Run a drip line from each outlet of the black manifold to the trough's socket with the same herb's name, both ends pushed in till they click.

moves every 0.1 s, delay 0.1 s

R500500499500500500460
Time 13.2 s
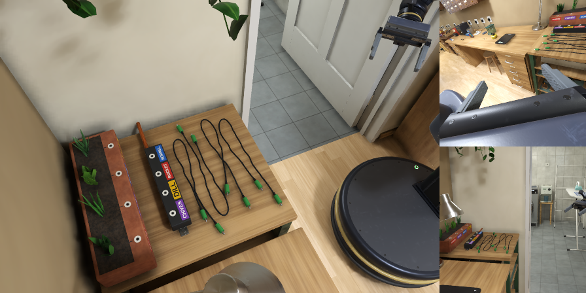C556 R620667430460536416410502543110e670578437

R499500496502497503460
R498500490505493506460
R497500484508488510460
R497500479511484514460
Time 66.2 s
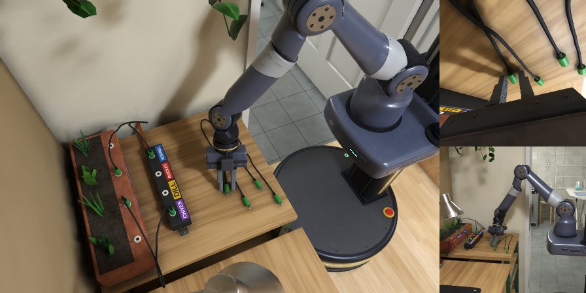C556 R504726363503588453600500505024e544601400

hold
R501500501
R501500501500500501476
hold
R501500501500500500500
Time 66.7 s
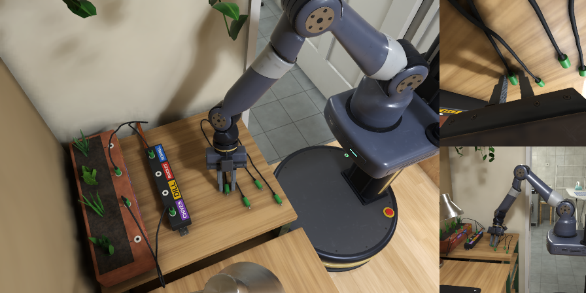C556 R504726363502588453600501505024e544601400

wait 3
R500500500
hold
hold
R500490500504497504500
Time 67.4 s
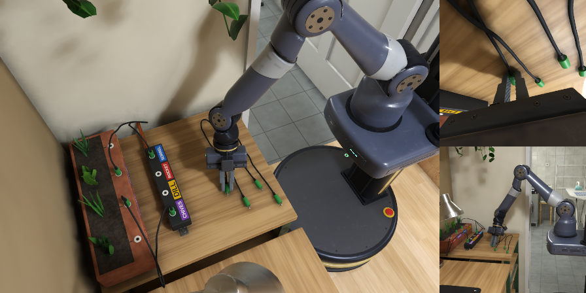C556 R504726363502588453600500505012e544601400

R499479501508493508500
R497469501513490511500
R493465502515488513500
R488464502516487515500
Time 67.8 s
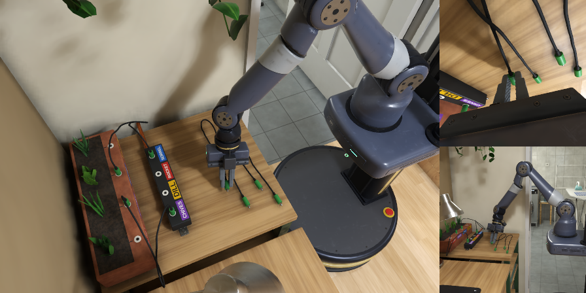C556 R503719363497593463598509515012e551594398

R483466504517487515500
R476470505517487515500
R471475506517487515500
R468483506516487514500
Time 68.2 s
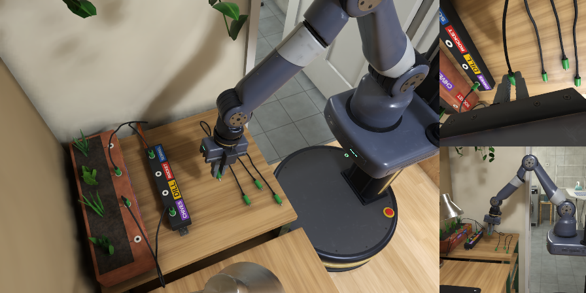C556 R495704364480597485590524537012e561586395

R464488507517487515500
R463494507517487515500
R462498507516487515500
R462501508517487515500
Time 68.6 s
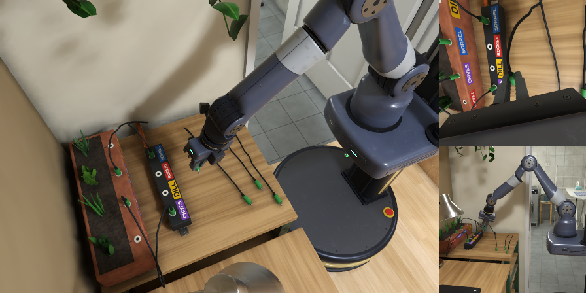C556 R480699367461592503574529560012e560588391

R463503508517487515500
R463507507517487515500
R464511507516486515500
R472515507516486515500
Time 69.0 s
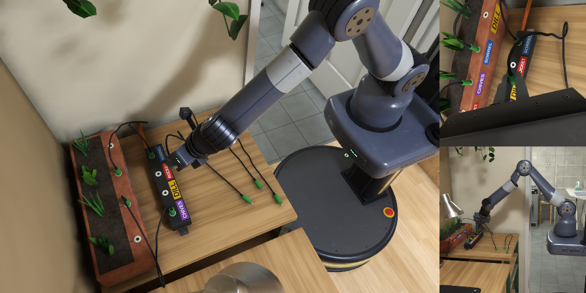C556 R464700370440579515555526580012e554595387

R480516506517487515500
R488516503517487515500
R494513502516487515500
R498509501513489513500
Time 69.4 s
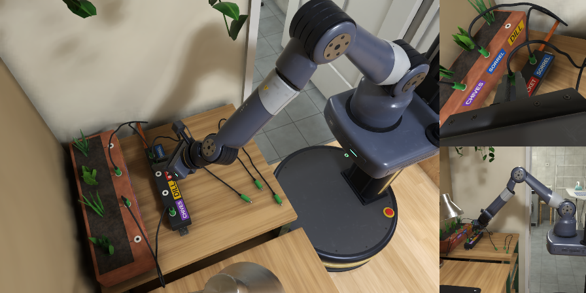C556 R454707372422559519533513593012e547605383

R500505500510491510500
R501502500506495505500
R501500500502498502500
hold
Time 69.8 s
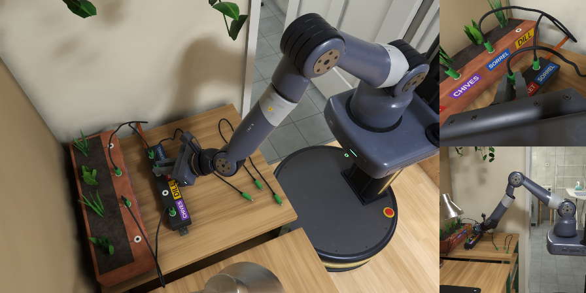C556 R453710372412545517520502598012e544611381

hold
hold
hold
hold
